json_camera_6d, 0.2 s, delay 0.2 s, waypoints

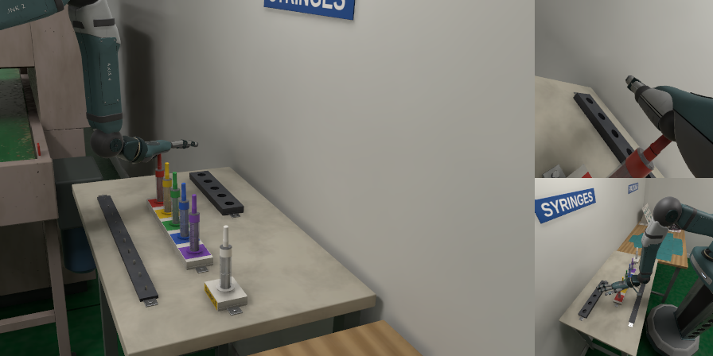R -265 -14 1487, 28 72 64, 59 -65 47, 28, tips 56 104 74, 26 141 101, 4 153 102. Base. Camera 597, 3 -94 -34
{"arm": {"position": [-0.265, -0.014, 1.487], "rotation": [-0.756, -0.248, 0.606, 0.593, -0.651, 0.474], "gripper": 0.028, "thumb": [0.056, 0.104, 0.074], "index": [0.026, 0.141, 0.101], "middle": [0.004, 0.153, 0.102]}, "base": [0.000, 0.000, 0.000]}

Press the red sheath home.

{"arm": {"position": [-0.267, 0.000, 1.492], "rotation": [-0.756, -0.249, 0.606, 0.593, -0.652, 0.472], "gripper": 0.028, "thumb": [0.056, 0.104, 0.075], "index": [0.027, 0.144, 0.096], "middle": [0.004, 0.153, 0.102]}, "base": [0.000, 0.000, 0.001]}
